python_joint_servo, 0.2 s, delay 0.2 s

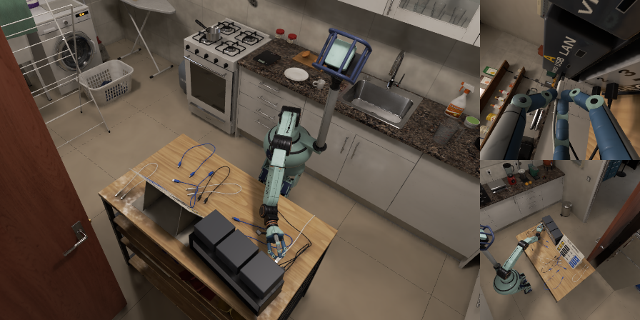R joints -24 64 65 149 49 26, 726 451 148, 68 73 1, -9 10 -99, 4, tips 0 -13 147, 8 5 145, -2 7 143. Torso joints 291. Base. Camera 1491 717 1574, -57 -40 -72, -62 78 6
arm.servo_j([-0.425, 1.122, 1.135, 2.599, 0.860, 0.458])
arm.gripper.move(0.004)
arm.move_thumb(0.000, -0.013, 0.147)
arm.move_index(0.008, 0.005, 0.145)
arm.move_middle(-0.002, 0.007, 0.143)
torso.move(0.291)
base.move(0.000, 0.000, 0.000)

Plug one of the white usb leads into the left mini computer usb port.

arm.move_thumb(0.000, 0.006, 0.137)
arm.move_index(-0.011, -0.006, 0.132)
arm.move_middle(0.010, -0.006, 0.133)
